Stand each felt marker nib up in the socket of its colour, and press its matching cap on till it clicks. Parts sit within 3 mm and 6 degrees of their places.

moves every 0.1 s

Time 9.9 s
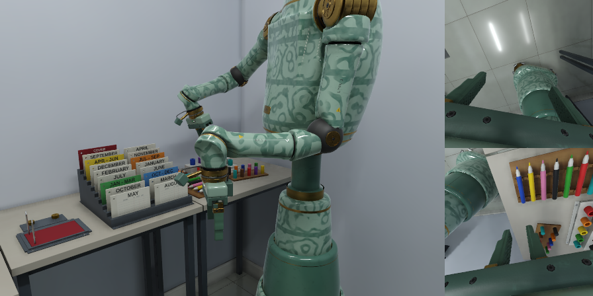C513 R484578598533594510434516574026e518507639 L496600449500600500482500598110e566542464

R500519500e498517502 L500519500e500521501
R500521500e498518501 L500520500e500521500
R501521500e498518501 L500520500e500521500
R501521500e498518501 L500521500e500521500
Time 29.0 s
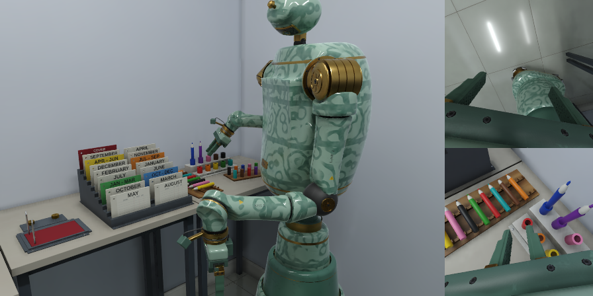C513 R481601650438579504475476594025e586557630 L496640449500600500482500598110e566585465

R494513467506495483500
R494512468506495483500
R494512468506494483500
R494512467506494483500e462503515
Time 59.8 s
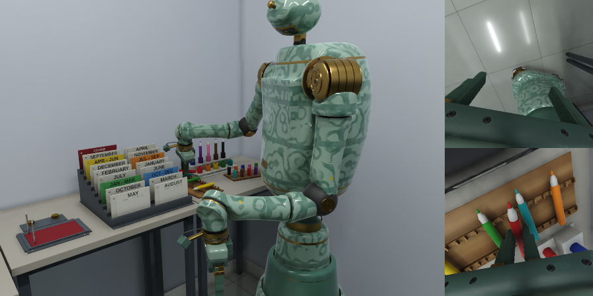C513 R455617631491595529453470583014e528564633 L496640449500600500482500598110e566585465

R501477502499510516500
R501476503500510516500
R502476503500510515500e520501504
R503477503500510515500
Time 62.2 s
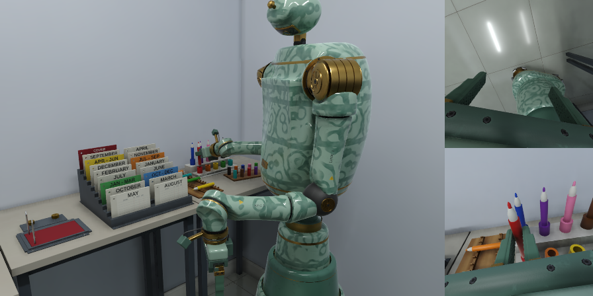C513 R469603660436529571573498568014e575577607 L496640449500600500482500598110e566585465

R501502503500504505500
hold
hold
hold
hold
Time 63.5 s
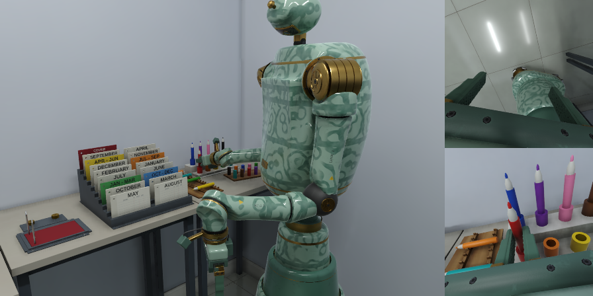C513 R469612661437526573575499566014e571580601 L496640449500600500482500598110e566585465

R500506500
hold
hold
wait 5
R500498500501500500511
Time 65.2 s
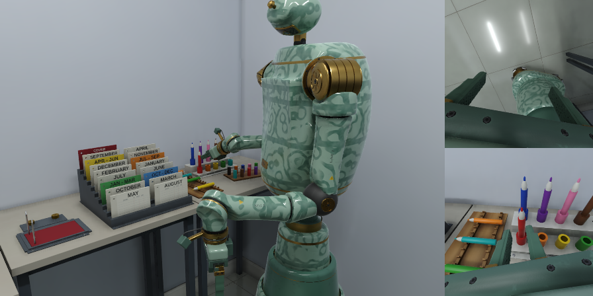C513 R477603651434545559557479580025e584570615 L496640449500600500482500598110e566585465

R511488474500490484500e509481525
R509492472500489485500
R506496472500489485500
R502500471500490484500
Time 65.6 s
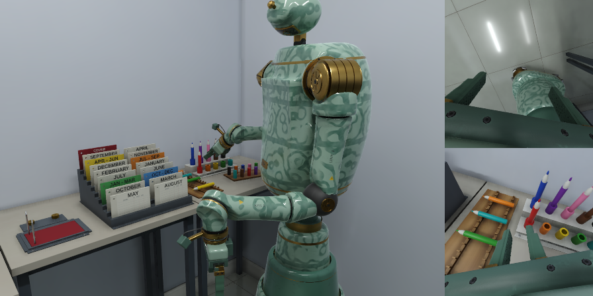C513 R481600639437560549537467587025e587563623 L496640449500600500482500598110e566585465

R497504472500490484500
R488508477500489485500
R479509486500489485500
R474509497500490485500
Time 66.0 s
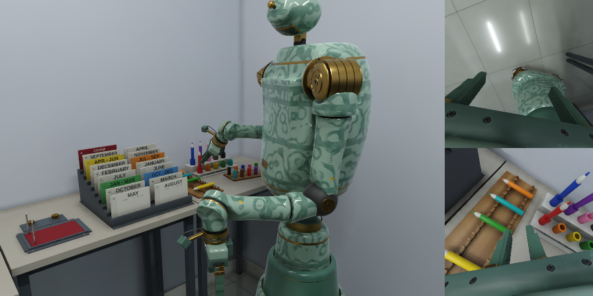C513 R474604630446574540514461591025e576566628 L496640449500600500482500598110e566585465

R473508505500490484500e456499521
R473507509500490484500e455494523
R474506512500489485500e457492520
R475506513500489485500e459491516
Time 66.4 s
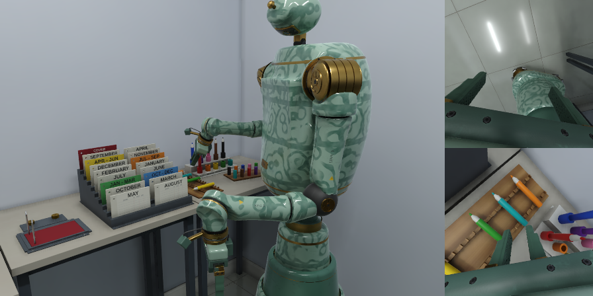C513 R462607635459585533491460591025e557565636 L496640449500600500482500598110e566585465

R475506514500490485500
R475505514500490485500
R476505515500490485500
R476506515500490485500
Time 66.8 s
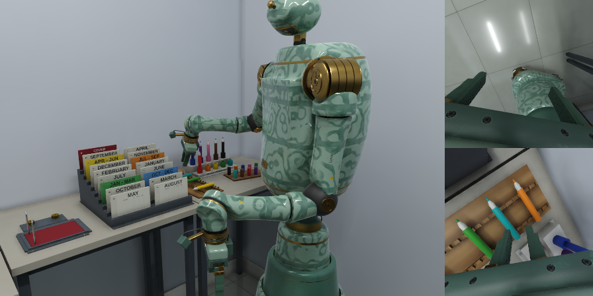C513 R452610641475592529468464588025e539560640 L496640449500600500482500598110e566585465

R476507515500490485500
R476508515500489485500
R477510514500489485500
R480513511500490485500
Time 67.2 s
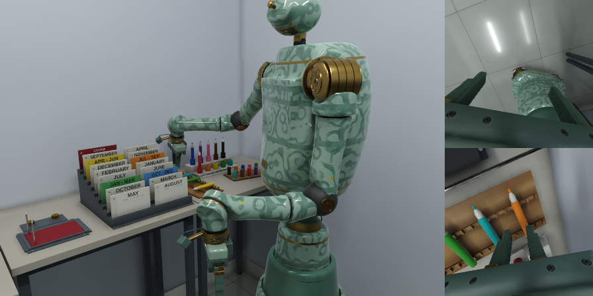C513 R441614648493596526447475581025e520557636 L496640449500600500482500598110e566585465

R484515509500490486500
R491514505500492488500
R498511501501494491500
R501507499
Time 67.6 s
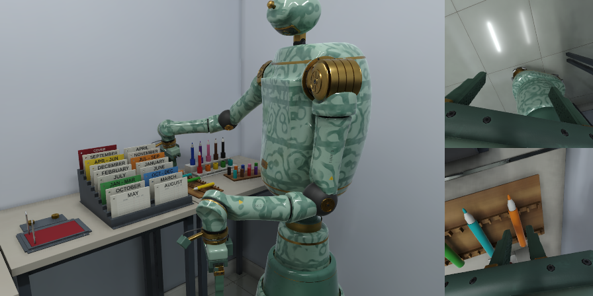C513 R438620649506597525435485575025e506555628 L496640449500600500482500598110e566585465

R501502500501499499500
hold
hold
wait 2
R499508500
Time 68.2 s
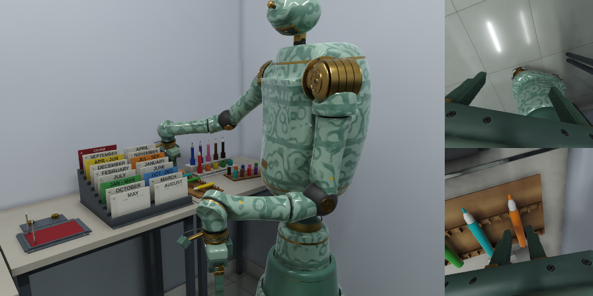C513 R438620649506596526435484574025e506555628 L496640449500600500482500598110e566585465

R498517501
R498517501
R499512501
R500507501
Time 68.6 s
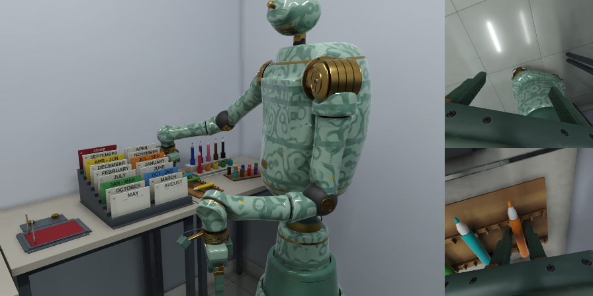C513 R438627650507596526435484574025e503556625 L496640449500600500482500598110e566585465

R500503501499500501500
hold
R500500500500500500500
hold
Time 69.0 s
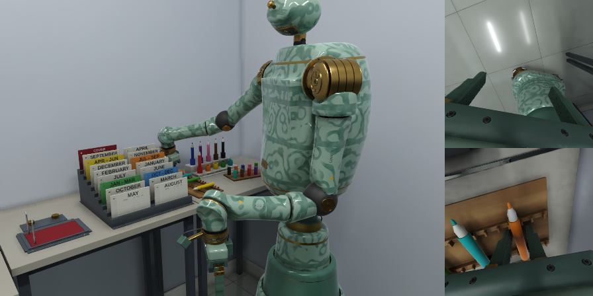C513 R438628650506597525435485574025e503556625 L496640449500600500482500598110e566585465

R500499500500500500474
hold
hold
hold
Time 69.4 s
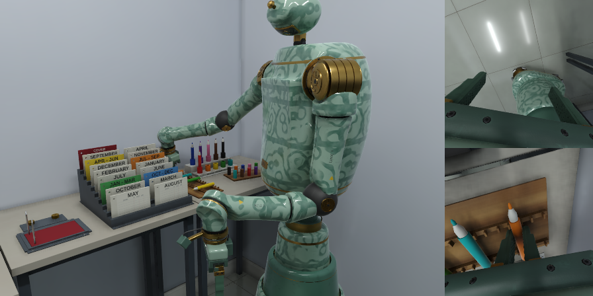C513 R437627650506597525435485574014e503556625 L496640449500600500482500598110e566585465

R501496499499500502500
R501489499497501506500
R503483499494502510500
R506477498492503513500
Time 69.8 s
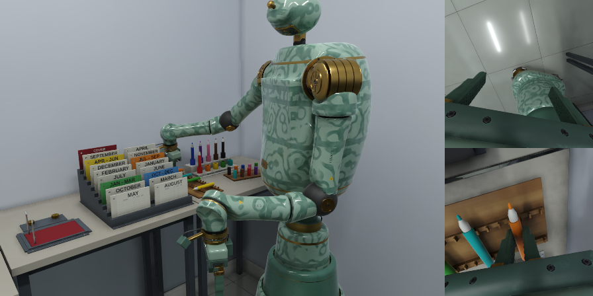C513 R438623650498598521437482576014e510556630 L496640449500600500482500598110e566585465

R511475496490504515500
R517476495490504516500
R521480494490503516500
R523484494489503516500e552498518
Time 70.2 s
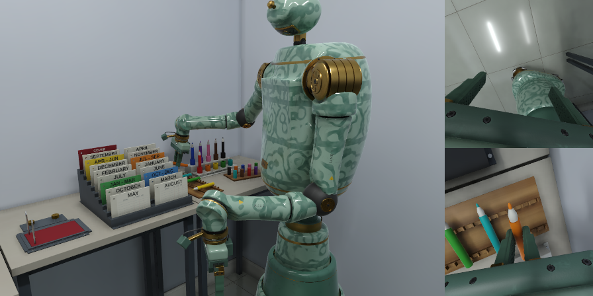C513 R444613648476597509446479582014e530555643 L496640449500600500482500598110e566585465

R523487494489503516500e552503509
R524489495490503516500e553507500
R525490496490503517500
R527491497490504517500
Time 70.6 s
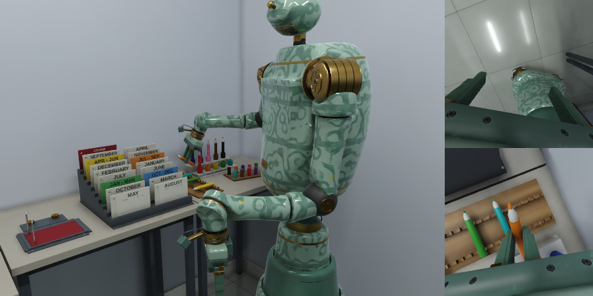C513 R454608645454589496454481587014e552557644 L496640449500600500481500598110e566585465

R528492499490504517500
R528492502490504516500
R528493506490504516500
R528494511491504516500
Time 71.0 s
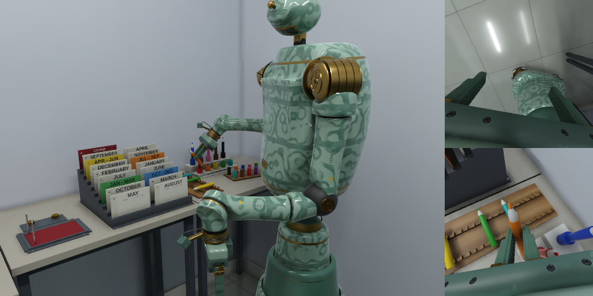C513 R466605646434574486464484592014e573561635 L496640449500600500482500598110e566585465

R525494517491504517500e529508474
R520494524490504517500e516510477
R516495528490504517500e505512481
R512496529491504517500
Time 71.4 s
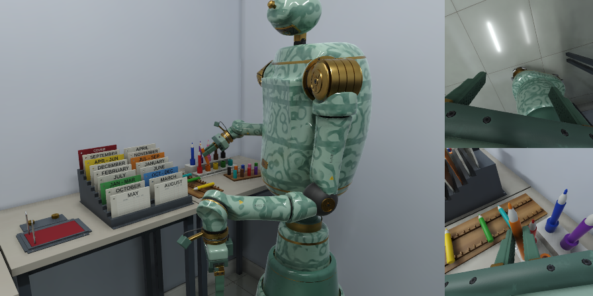C513 R475602656417552481472490596014e581564626 L496640449500600500482500598110e566585465

R509498527491503516500
R507499525491503516500
R504501521491504515500
R501503513493503512500
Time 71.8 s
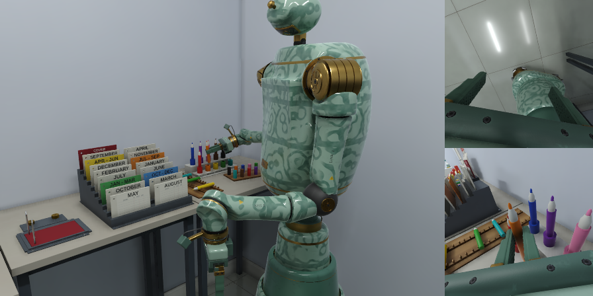C513 R478602666406529480479498598014e575570622 L496640449500600500482500598110e566585465

R499503507496502507500
R499501503498501503500
hold
hold
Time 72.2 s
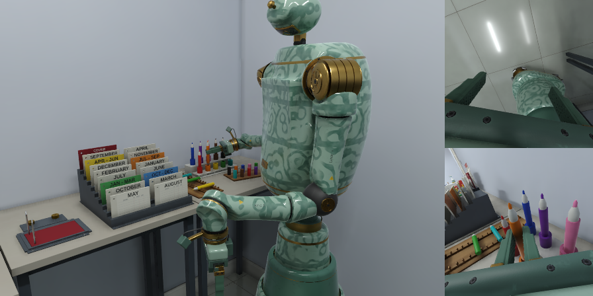C513 R478603668404521481481500598014e571572622 L496640449500600500482500598110e566585465

R500503498
R500506496
R500508497
R500509499
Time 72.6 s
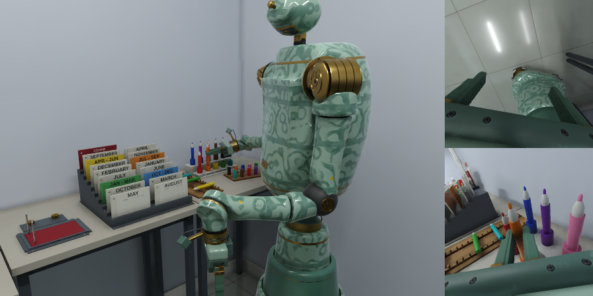C513 R478605667404521481480500598014e571572621 L496640449500600500482500598110e566585465

R500512500
R500516500500500499500
R500515500
R500511500
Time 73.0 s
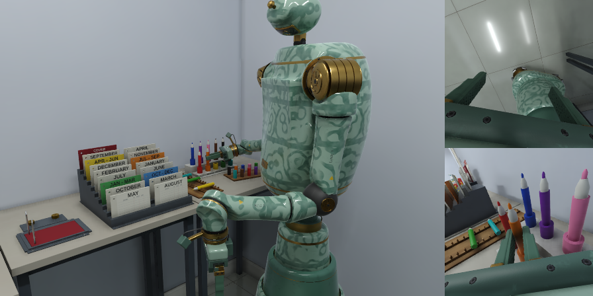C513 R478611667404521481480500598014e567574621 L496640449500600500482500598110e566585465

R501506500
hold
hold
hold
R500499500500500500511
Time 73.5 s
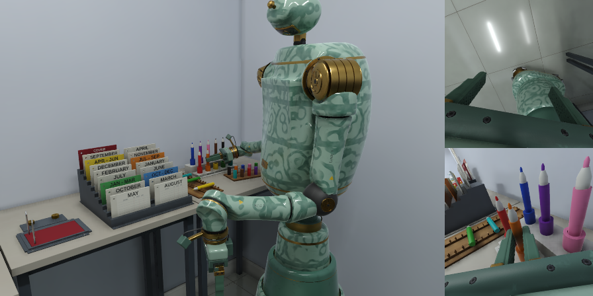C513 R478612667404522481481500598014e566574620 L496640449500600500482500598110e566585465

R501498500500500499500
R506494501502499496500
R512490502504498492500
R518486503506497488500
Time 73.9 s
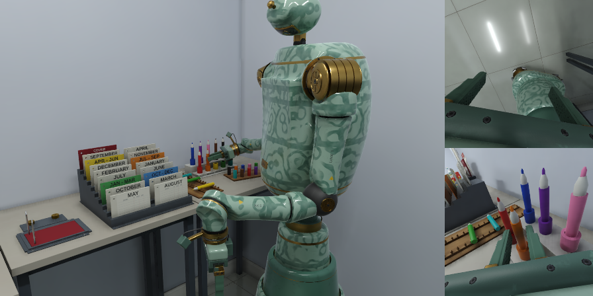C513 R481610668406528480479498598025e571572622 L496640449500600500482500598110e566585465

R522482502507496485500
R522482495507495484500
R520484485508495483500
R513490475508495484500
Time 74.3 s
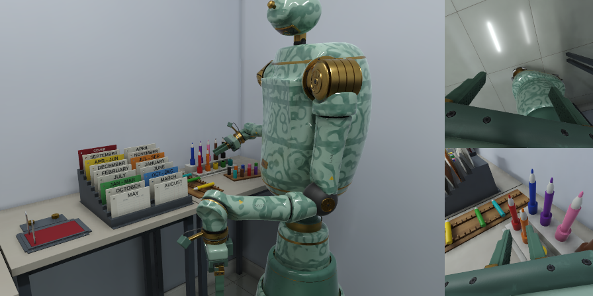C513 R490603666417552480472493596025e586561627 L496640450500600500482500598110e566585465

R505497469508495484500
R500503466508495484500
R497506466508496484500
R495507467508496483500
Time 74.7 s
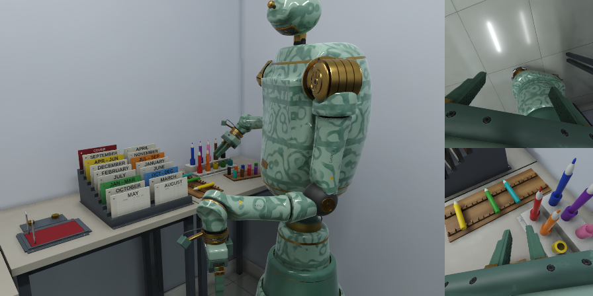C513 R490604652433573482464489593025e592552631 L496640449500600500482500598110e566585465

R494508467507495483500
R493509468507495483500
R493509469508496483500
R492508469508496483500e466497523
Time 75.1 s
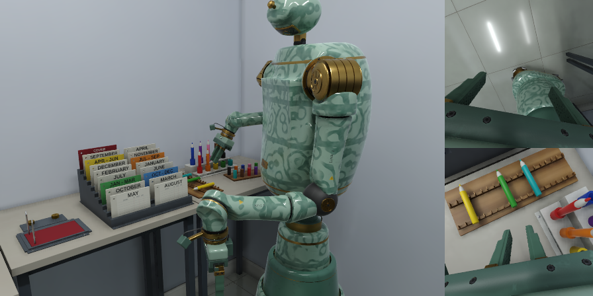C513 R488607638455589489454488588025e584547641 L496640449500600500482500598110e566585465

R492508468507496483500e458499522
R492509468507496483500e450496523
R493509468508495483500
R493509468508495483500
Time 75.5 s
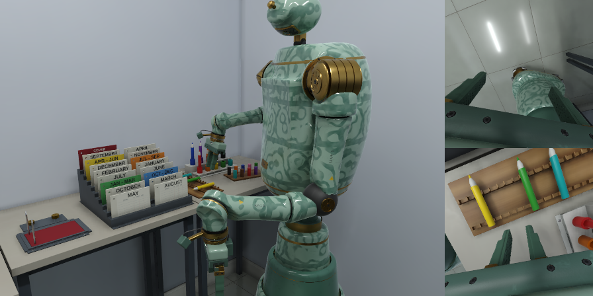C513 R484612623479598498446490584025e562546651 L496640449500600500482500598110e566585465

R494509469508496483500e435499506
R494509470507497483500e442512492
R494509470507496483500e448524480
R494509471507495483500e453529471
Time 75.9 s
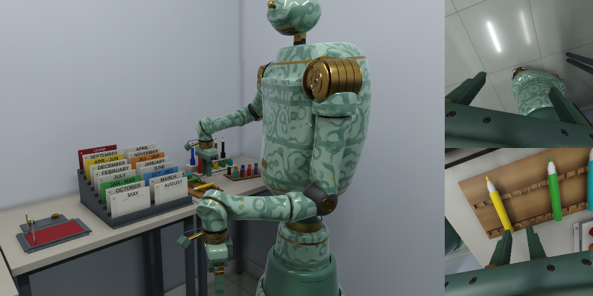C513 R481616611504599510440495579025e537550648 L496640449500600500482500598110e566585465

R494509473507495484500
R495509481507496487500
R496508489505497490500
R498504495502498495500
